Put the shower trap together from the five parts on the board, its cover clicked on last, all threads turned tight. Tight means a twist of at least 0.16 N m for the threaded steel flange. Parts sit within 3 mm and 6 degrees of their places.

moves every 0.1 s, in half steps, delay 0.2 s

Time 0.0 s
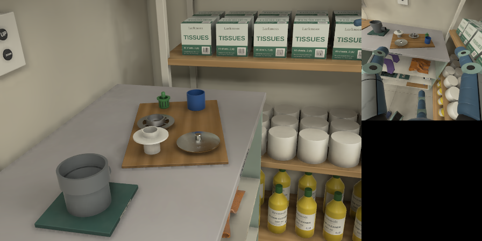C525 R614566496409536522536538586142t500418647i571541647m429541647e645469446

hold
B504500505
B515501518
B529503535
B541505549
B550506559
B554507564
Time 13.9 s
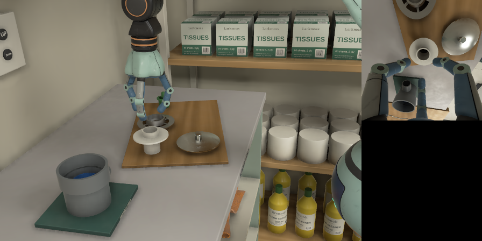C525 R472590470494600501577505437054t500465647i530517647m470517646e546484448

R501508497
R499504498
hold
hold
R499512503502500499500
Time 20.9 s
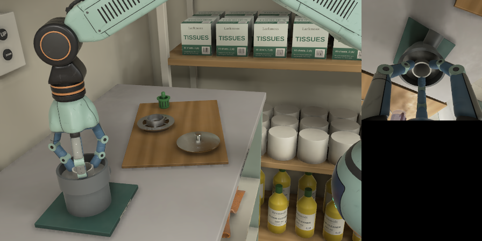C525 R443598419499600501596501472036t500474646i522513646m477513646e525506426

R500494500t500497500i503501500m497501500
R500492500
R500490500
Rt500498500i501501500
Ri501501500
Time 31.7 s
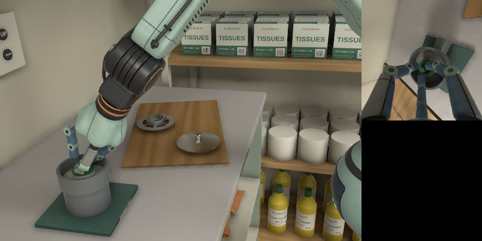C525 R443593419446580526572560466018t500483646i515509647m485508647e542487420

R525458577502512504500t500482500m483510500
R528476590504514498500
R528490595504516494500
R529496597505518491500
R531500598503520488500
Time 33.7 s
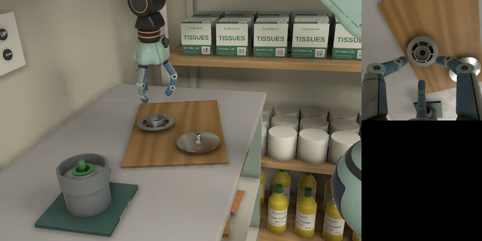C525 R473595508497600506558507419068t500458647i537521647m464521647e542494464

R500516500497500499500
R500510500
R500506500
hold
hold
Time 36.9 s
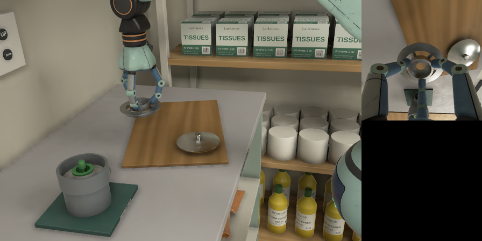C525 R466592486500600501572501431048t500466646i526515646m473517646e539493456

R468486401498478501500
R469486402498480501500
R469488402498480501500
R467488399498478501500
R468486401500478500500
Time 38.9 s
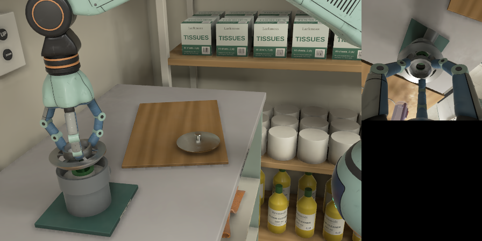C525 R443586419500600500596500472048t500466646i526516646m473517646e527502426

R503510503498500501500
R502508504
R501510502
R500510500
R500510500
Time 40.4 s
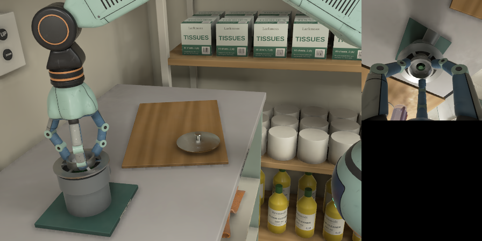C525 R444592419500600499596500472048t500466646i526516646m473517646e526503426

hold
R500500500500522500500
R500500500500550500500
R499500498502576499500
R499500498501594497500i465479478m537475474
R499500498499604498500
R500500500500608500500
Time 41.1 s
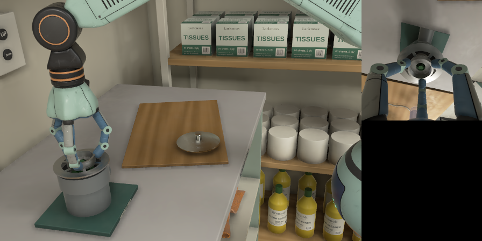C525 R444592419499600500581501441048t500466646i526516646m473517646e527503426

R500500500500606500500
R500500500499608498500
R500500500498608496500
R500500500501606497500
R500500500501608497500
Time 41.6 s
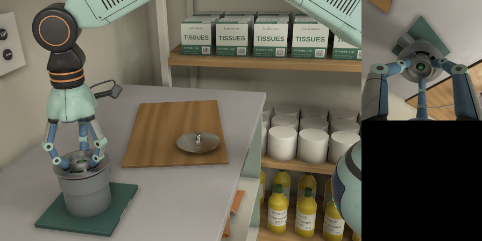C525 R443592419498600500493500400048t500466646i526516646m473517646e527503426

R500500500499606498500
R501500502499606498500
R501500502499606498500
R501500502499606498500
R503500501499606498500
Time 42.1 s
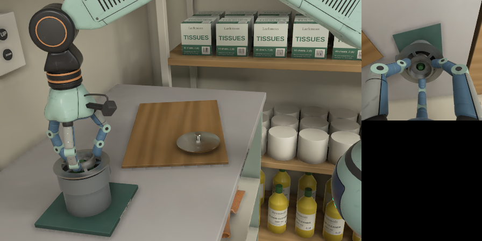C525 R443592419499600501412500452048t500466646i526516646m473517646e526504426

R503500501499606498500
R503500501499608498500
R503500501499608498500
R502500499499608498500
R502500499499606498500i464480478m536475475
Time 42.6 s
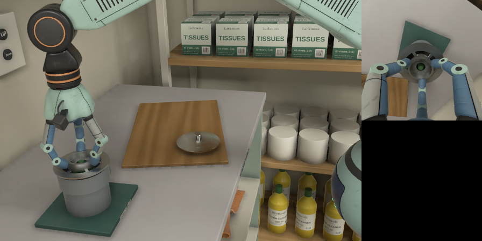C525 R442592419500600501413500549048t500466646i526516646m473517646e525505426

R502500499497606499500
R502500499497606499500
R502500499499606498500
R502500499499606498500
R502500499500608500500
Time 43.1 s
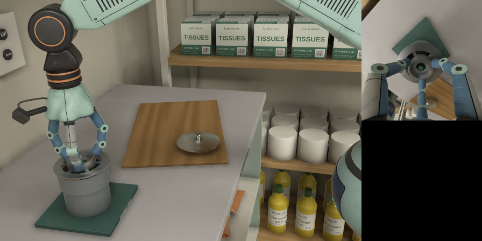C525 R443592420501600500486500599048t500466646i526516646m473517646e525505426

R502500499500608500500
R501500497499604498500t500524491i472484486m529480483
R501500497499584498500t500508498i490494497m511493496
R501500497500560500500t500499500i501500500m499500500
R499502498500534500500t500497500i502501500m498501500
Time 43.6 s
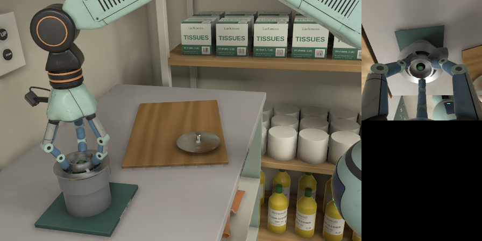C525 R443592420501600500582500557048t500466646i526516646m473517646e526504426

R500502500t500496500i503502500m496501500
Rm497501500
R500500500t500499500
R500498500500496500500i503502500m498501500
R499496498500478500500i504502500m498501500
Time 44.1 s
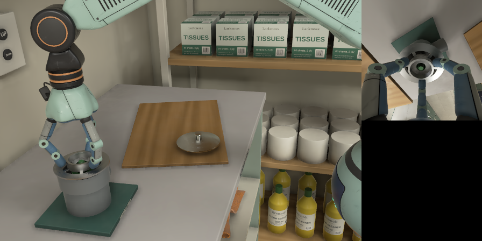C525 R443593420500600499595500531057t500461646i530518646m469519646e526504426

R498494496499456503500m498501500
R499496498499432503500t500499500m498500500
R500498500500412500500
R500500500500402500500
R500502500501402502500
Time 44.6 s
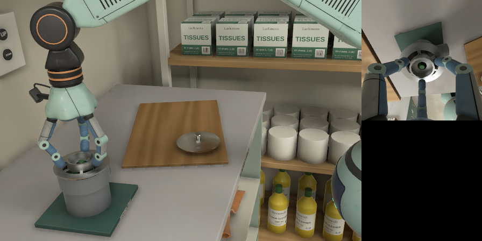C525 R443591419500600499581501559062t500461646i534520646m467520646e526504426

R500500500499402503500
R500500500498402501500
R500500500500402500500
R500500500501402502500
R500500500499404503500
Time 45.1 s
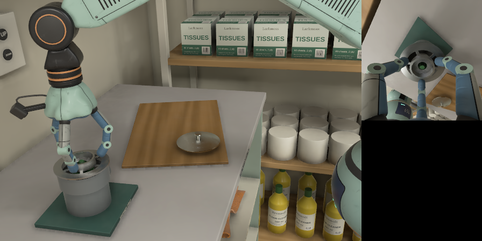C525 R443592419501600499501501600063t500461646i534520646m466519646e526504426

R500500500498402501500
R500500500500402500500
R500500500501402502500
R500500500501402502500
R500500500501400502500
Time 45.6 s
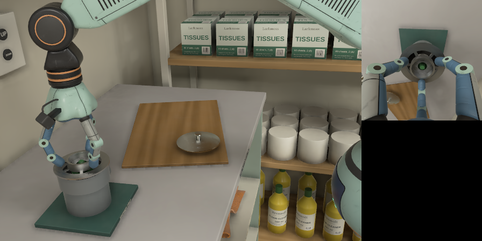C525 R443592419501600500420501560063t500461646i534520646m466519646e526504426

R500500500500404500500
R500500500500402500500
R500500500498402501500
R500500500498406501500t500504500i496497500m504498500
R500502500501422502500
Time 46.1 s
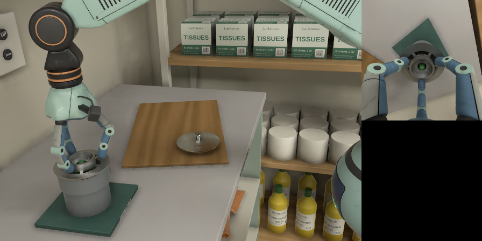C525 R443592419500600501404500471063t500461646i534520646m466519646e526504426

R500506500501444502500
R500504500500472500500t500504500i496498500m504498500
R500502500500492500500i496498500
R500500500t500500501i499500500m499500500
R500500500500500500500t500510497i486492495m514492495
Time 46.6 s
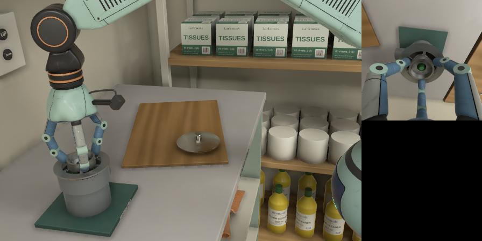C525 R443592419499600501439500421054t500465646i530517646m469518646e526504426

Rt500522492i472483486m529484486
R500500500500504500500t500531485i462478476m539478476
R500498500500522500500t500530486m537479477
R500498500500544500500m536479478
R500498500500568500500
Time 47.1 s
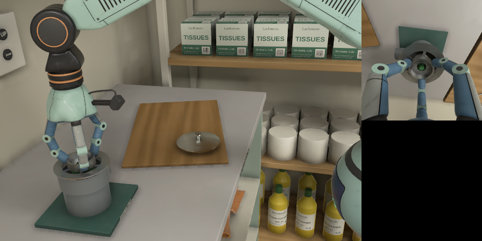C525 R443592419499600501437500422049t500467645i527516646m472516646e526504426

R500498500501586497500
R500498500501596497500
R502498499499598498500
R502498499500598500500
R500498500499600498500
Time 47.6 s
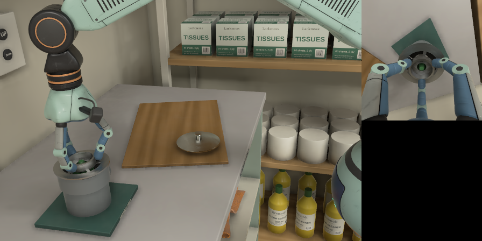C525 R443592419500600501401500484048t500468645i527516646m472516646e526504426

R500498500499598498500
R502498499501598497500
R502498499501598497500
R502498499499598498500
R502498499499598498500
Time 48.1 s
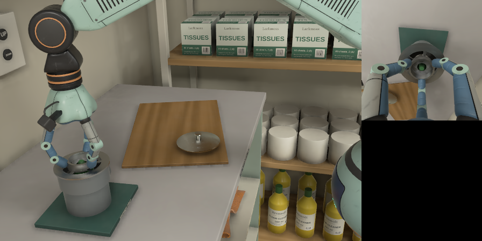C525 R443593419501600501429500571048t500468645i527516646m472516646e525505426

R502498499499596498500
R502498499499596498500
R502498499499600498500
R502498499499598498500
R502498499499600498500
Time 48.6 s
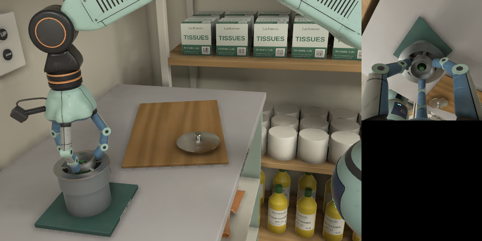C525 R443593419501600500513500599048t500468645i528516646m472516646e525505426

R502498499499598498500
R502498499499594498500t500523491i471482485m528484486
R502498499498576501500t500508498i489493497m510494497
R502498499498556501500t500499500i501501500m499500500
R502500499499530498500t500497500i502502500m497501500
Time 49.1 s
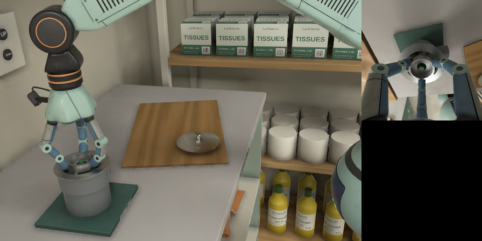C525 R443593419500600500582500557049t500467645i528516646m472516646e526505426

R500500500t500497500i503503500m496502500
hold
R500500500i501501500
R500500500500496500500t500499500i502501500m498501500
R500498500500480500500t500498500i502501500
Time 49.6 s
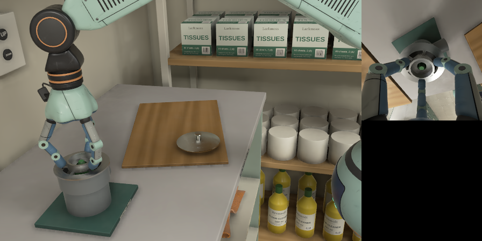C525 R443593419500600499594500533057t500463646i532518646m468518646e526504426

R500496500499456503500m498501500
R500496500499430503500
R500498500500410500500
R500500500500404500500
R500502500501404502500
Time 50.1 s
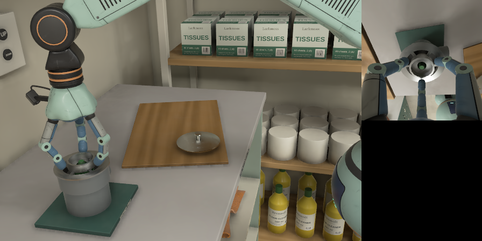C525 R443592419500600499573501568062t500461646i534519646m466519646e526504426

R500500500499400503500
R500500500498402501500
R500500500500402500500
R500500500501400502500
R500500500499400503500
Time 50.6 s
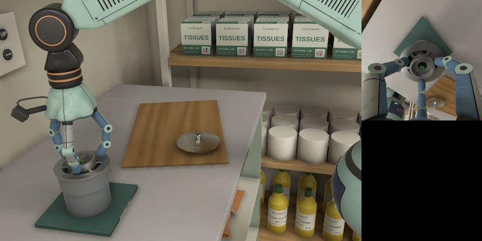C525 R443592419501600500489500599062t500461646i534519646m466520646e526504426

R500500500498400501500
R500500500500402500500
R498500501501402502500
R500500500501402502500
R500500500501400502500
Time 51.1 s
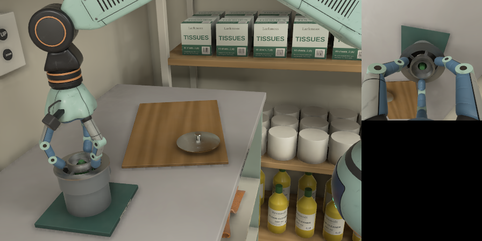C525 R443592419501600501413500550062t500461646i534519646m466520646e526505426

R500500500500400500500
R500500500500400500500
R500500500498402501500
R500500500498406501500t500504500i496498500m503498500
R500502500501424502500
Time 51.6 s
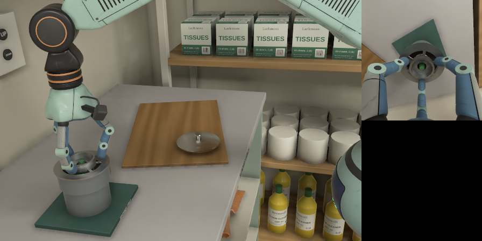C525 R443592419500600501409500458062t500461646i534519646m466520646e526504426

R500504500501444502500i496498500
R502502499500468500500t500504500i496498500m503498500
R500502500t500504501m503498501
Ri496498500m499501500
Rt500505499i492495498m508496498
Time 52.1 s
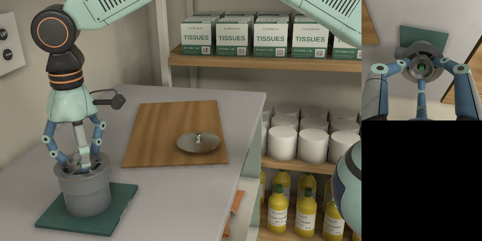C525 R443593419500600501443500418053t500466646i529517646m469518646e526504426

R500500500500504500500t500517493i477486490m523487490
R500502500500522500500t500529486i465480479m536480480
R500500500500544500500t500531485i463479476m538479477
R500500500500570500500
R499500498500590500500t500529486
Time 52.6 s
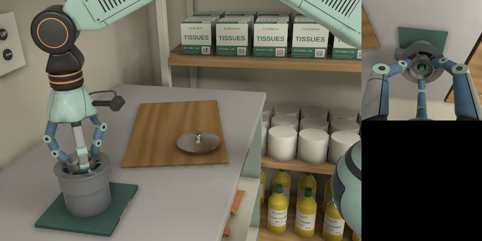C525 R443593419500600501434500425049t500469646i528515646m471517646e526504426

R499500498501598497500i462480476
R500500500501602497500
R500500500499600498500
R500500500499598498500
R500500500499600498500
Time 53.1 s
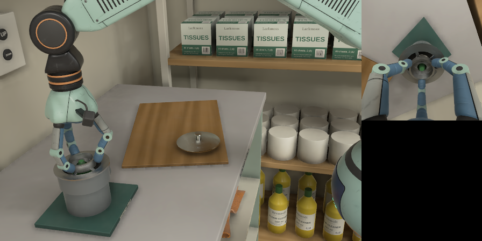C525 R443593419500600501400500502048t500469646i528516646m471517645e526504426

R500500500501600497500
R501500502501602497500
R501500502499602498500
R501500502499602498500
R501500502499596498500
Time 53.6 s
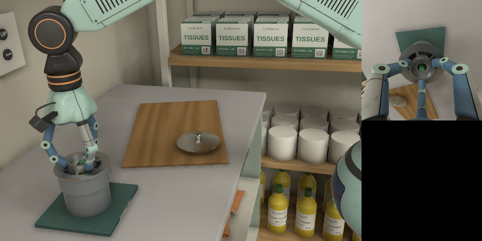C525 R443593419501600500443500582048t500469646i528516646m471517645e525505426

R503498501499578498500
R503498501499560498500
R503500501499548498500i462481476m536478478
R503498501499540498500
R503498501499536498500
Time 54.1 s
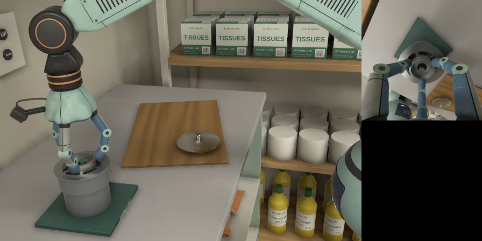C525 R443593419500600500515500599048t500469646i528515646m471517645e525505426

R503498501499536498500
R503498501500536500500
R503498501500534500500
R503498501499526498500
R500500500500494500500i461483477
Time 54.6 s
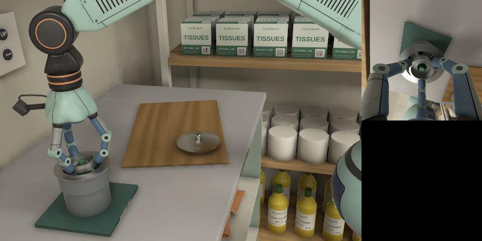C525 R443593419500600500547500588048t500469646i528515646m471517645e525505426

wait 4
Rt500522491i470485485m530484486
Rt500508498i489494497m511494497
Rt500499500i501500500m499500500
Rt500497500i502502500m498501500
R502500499t500496500i504503500m496502500
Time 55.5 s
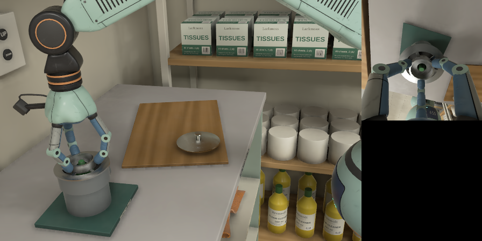C525 R443593419500600500548500588050t500468646i527517646m469516646e525505426

hold
Rm499501500
Rt500498500i502501500m500501500
Rt500498500i502500500
R500498500t500498500m500501500
R500496500i502500500
R500496500t500499500
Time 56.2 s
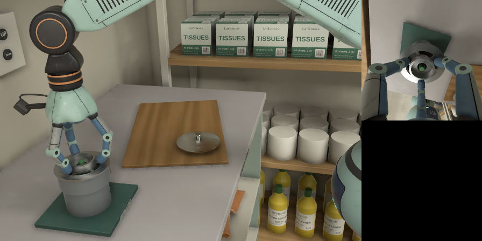C525 R443593419500600500548500588060t500462646i532520646m466518646e525505426

R500496500
hold
hold
hold
R504482505499500503500
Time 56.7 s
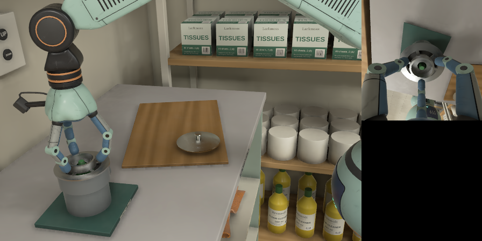C525 R443592419500600500548500588062t500461646i534520646m466519646e526504426

R511464510500502504500t500505500i495497500m505498500
R526464524497504514500t500511500i490494500m510495500
R537478536498506525500t500511500
R547488543496510532500t500511500i490494500m510495500
R550498544496510537500t500503499i496498499m504498499
